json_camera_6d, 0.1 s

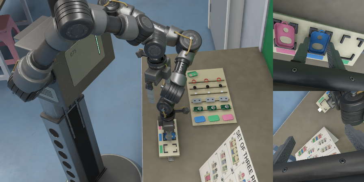R 87 -4 1358, 11 73 68, 52 -62 59, 110. L 152 202 1704, 11 73 68, 0 68 -73, 38. Camera 1349, -11 -73 -68
{"right": {"position": [0.087, -0.004, 1.358], "rotation": [-0.850, -0.286, 0.443, 0.516, -0.625, 0.586], "gripper": 0.110}, "left": {"position": [0.152, 0.202, 1.704], "rotation": [0.994, -0.077, -0.076, -0.003, 0.681, -0.732], "gripper": 0.038}}

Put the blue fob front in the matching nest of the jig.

{"right": {"position": [0.087, -0.004, 1.358], "rotation": [-0.849, -0.287, 0.443, 0.517, -0.624, 0.586], "gripper": 0.110}, "left": {"position": [0.152, 0.202, 1.704], "rotation": [0.994, -0.078, -0.076, -0.003, 0.681, -0.732], "gripper": 0.053}}
